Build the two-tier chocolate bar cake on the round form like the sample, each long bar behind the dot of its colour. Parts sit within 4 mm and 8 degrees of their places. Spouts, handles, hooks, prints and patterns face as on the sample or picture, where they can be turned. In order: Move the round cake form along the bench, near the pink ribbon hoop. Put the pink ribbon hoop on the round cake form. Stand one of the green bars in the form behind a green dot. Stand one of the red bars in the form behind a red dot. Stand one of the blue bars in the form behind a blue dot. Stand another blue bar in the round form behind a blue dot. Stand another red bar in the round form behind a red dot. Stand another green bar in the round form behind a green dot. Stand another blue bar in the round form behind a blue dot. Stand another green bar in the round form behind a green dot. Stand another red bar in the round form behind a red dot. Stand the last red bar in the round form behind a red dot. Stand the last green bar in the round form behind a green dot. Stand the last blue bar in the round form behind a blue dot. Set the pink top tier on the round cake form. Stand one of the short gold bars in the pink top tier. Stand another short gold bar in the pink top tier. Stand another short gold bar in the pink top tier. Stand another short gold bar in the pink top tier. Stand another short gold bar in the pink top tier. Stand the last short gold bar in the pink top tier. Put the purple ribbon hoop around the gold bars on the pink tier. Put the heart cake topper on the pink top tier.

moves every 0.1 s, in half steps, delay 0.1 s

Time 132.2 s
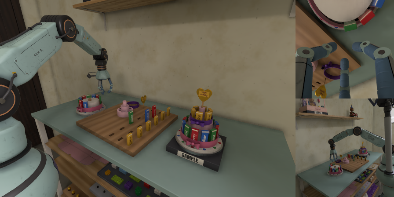C520 R430578493503600498522502598034t500475647i522512647m479512647e412483414

R619500435498448504500
R619500435500448502500
R619500435500448502500
R619500435500448502500
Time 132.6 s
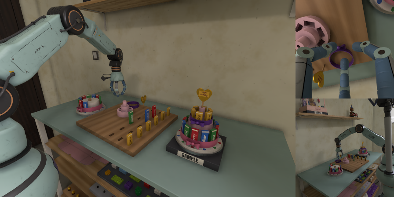C520 R457578479502600499483502599034t500475647i522512647m479512647e425479407

R619500437500448502500
R619500435500448500500
R615500437500450500500
R615500439500450500500
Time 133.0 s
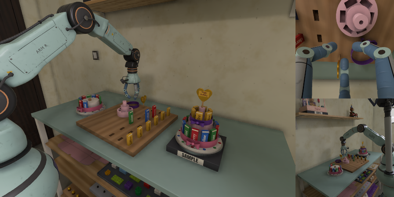C520 R480578467501600499451501587034t500475647i522512647m479512647e435480402

R605500444500454500500
R587500452500462500500
R561500467500472500500
R538500479500482500500
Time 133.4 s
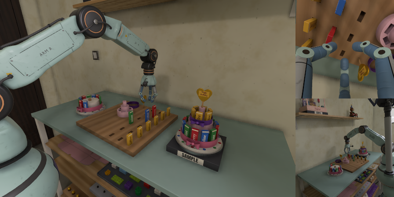C520 R503578455500600500425500566034t500475647i522512647m479512647e446484397

R520500490
R506500498500498498500
hold
hold
